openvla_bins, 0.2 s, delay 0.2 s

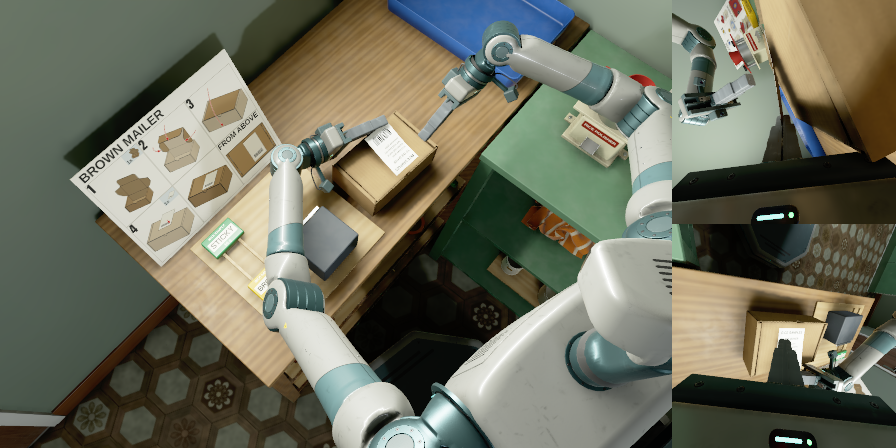R 207 -207 1238, -47 58 66, -55 40 -74, 0. L 107 -243 1284, 84 -42 33, -28 18 94, 0. Base. Camera 2069, 1 -36 -93

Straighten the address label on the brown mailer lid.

128 128 128 128 128 128 0 128 128 129 127 129 128 0 128 128 128
